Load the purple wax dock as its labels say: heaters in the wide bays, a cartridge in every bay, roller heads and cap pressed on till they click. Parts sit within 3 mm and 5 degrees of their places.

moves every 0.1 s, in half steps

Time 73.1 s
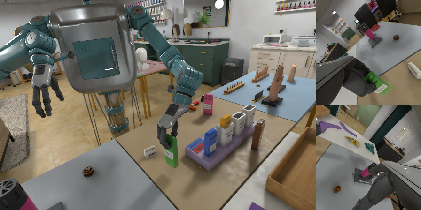C527 R404553374500600500512500401096t515488623i521606624m504606625e331523412 L500588360501600500569500573019t515470624i522437625m504436625e513538446

L515388507502482501500
L533398517500472500500
L556412530500464500500
L572432538499462502500
L581452540500460503500
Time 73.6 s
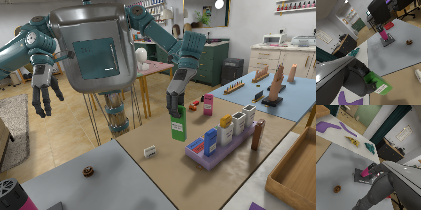C527 R404553374500600500512500401096t515488623i521606624m504606625e331523412 L511563365500600500548500587019t515470624i522437625m504436625e524534453

L582468541502460501500
L582476541500460500500
L580480542500460500500
L580482542500460500500
L579484539501460498500
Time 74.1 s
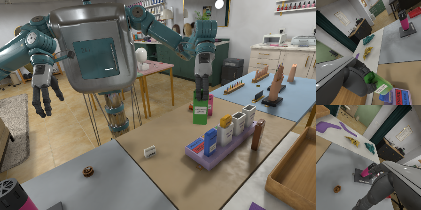C527 R404553374500600500512500401096t515488623i521606624m504606625e331523412 L532557376500600499514501599019t515470624i522437625m504436625e534532467

L579484539501460498500
L578484541500460500500
L580484542500460500500
L582484541500462500500
L584484543501462498500
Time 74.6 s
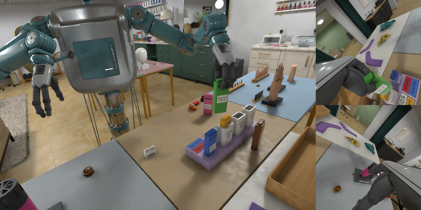C527 R404553374500600500512500401096t515488623i521606624m504606625e331523412 L553553386500600499478501598019t515470624i522437625m504436625e539528477

L587490545501460498500
L591502546500460500500
L585526544500462500500
L569556536501466498500
L543570523501474498500
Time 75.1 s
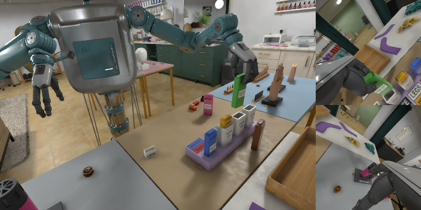C527 R404553374500600500512500401096t515488623i521606624m504606625e331523412 L575557397500600500447500585019t515470624i522437625m504436625e540528485

L518564510500484500500
L503542503
hold
L500504500
hold
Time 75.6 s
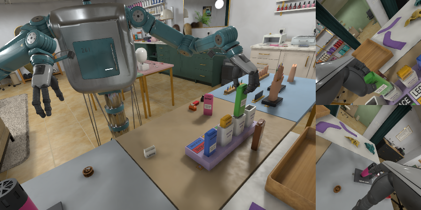C527 R404553374500600500512500401096t515488623i521606624m504606625e331523412 L577566399500600500441500581019t515470624i522437625m504436625e538531485

Lt503483495i499511497
hold
L498500499501496498500
L497502500501494498500
L497506500501496498500
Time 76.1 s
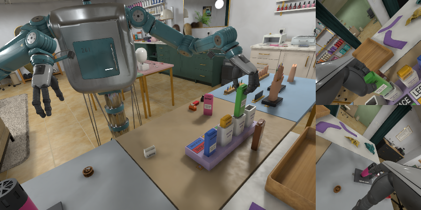C527 R404553374500600500512500401096t515488623i521606624m504606625e331523412 L577567399500600500439500579019t516470624i521436626m504436625e538532485

L500510500
L500516500
L500524500
L500534500
L500546500
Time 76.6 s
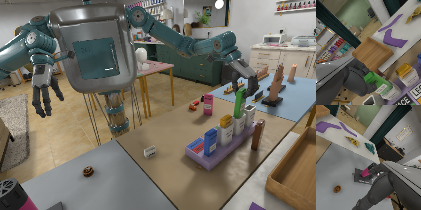C527 R404553374500600500512500401096t515488623i521606624m504606625e331523412 L577572399501600500439500579019t516470624i521436626m504436625e537534485

L499560502
L499570502
L499576502
L500574500
L500556500
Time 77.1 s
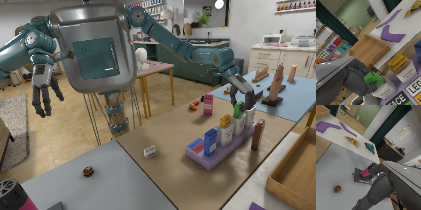C527 R404553374500600500512500401096t515488623i521606624m504606625e331523412 L577588399501600500439500579018t516470624i521436626m504436625e533539484

L500534500
L500518500
L499512502
hold
hold
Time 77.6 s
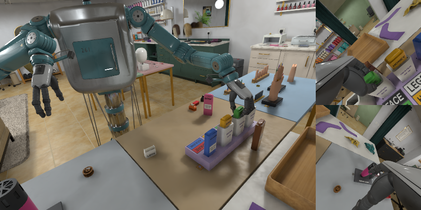C527 R404553374500600500512500401096t515488623i521606624m504606625e331523412 L577592399501600500439501579018t516470624i521436625m504436625e531540484

L500506500
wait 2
Le489514494
Le471530484
L500506500e456540475
Le450540467
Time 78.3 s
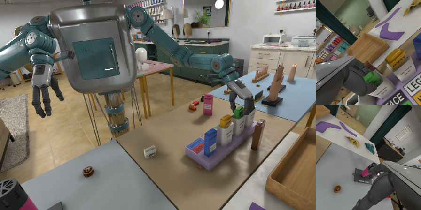C527 R404553374500600500512500401096t515488623i521606624m504606625e331523412 L577592399501600500439501579018t516470624i521436626m504436625e527545481

Lt501484495i499512496m501505498e448536463
Le449532458
Le450526454
Le462516464
hold
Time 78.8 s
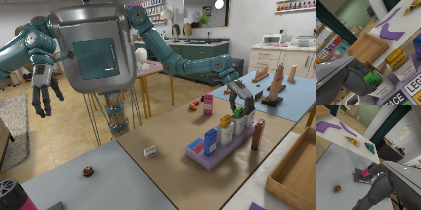C527 R404553374500600500512500401096t515488623i521606624m504606625e331523412 L577592399501600500439501579018t516470624i521437625m505436625e515552471

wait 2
Lt501491497i500507498m500503499
L499504502t500499500i500501500m500501500
L499502502t500501500i500499500m500499500
L499496502t500501500i500498500m500498500
L500476500t500501500i500498500m500497500
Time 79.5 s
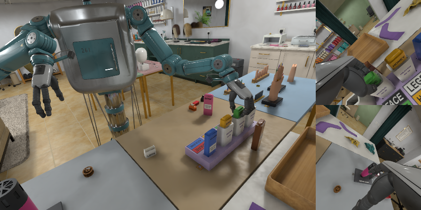C527 R404553374500600500512500401096t515488623i521606624m504606625e331523412 L577592399501600501439500579023t515472624i521434626m505435625e514552471

L500450503500502500500t500502500i500498500m500497500
L499428514500510500500t500508500i500492500m500492500
L493422531500522500500t500510500i500490500m500491500
L489442551500532500500
L482474566500538503500
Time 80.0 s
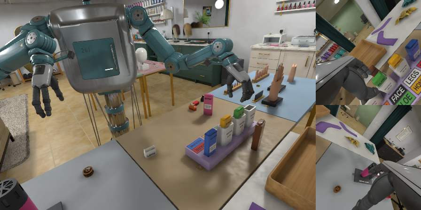C527 R404553374500600500512500401096t515488623i521606624m504606625e331523412 L575576406501600500453500588042t515482624i521424626m505425625e519551476

L482498573500540503500
L483508571499540502500
L484510567500540500500e499504551
L484512564502540501500
L483512561502540501500
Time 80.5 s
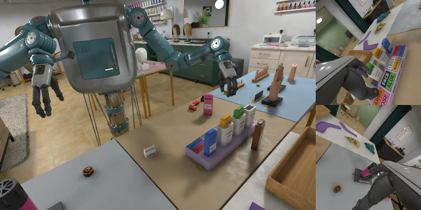C527 R404553374500600500512500401096t515488623i521606624m504606625e331523412 L570578424501600500488500599043t515482624i521424626m505424625e519552491

L485512563502540501500
L485512563499540502500
L485512563499540502500
L484514564502540501500
L483514569502540501500
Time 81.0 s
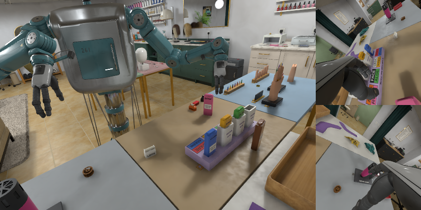C527 R404553374500600500512500401096t515488623i521606624m504606625e331523412 L566581441500600500524500597043t515482624i521424626m505424625e520550503

L482514573502538501500
L480514574502536501500
L482514566502532501500
L487510554500524500500
L493506531500512500500
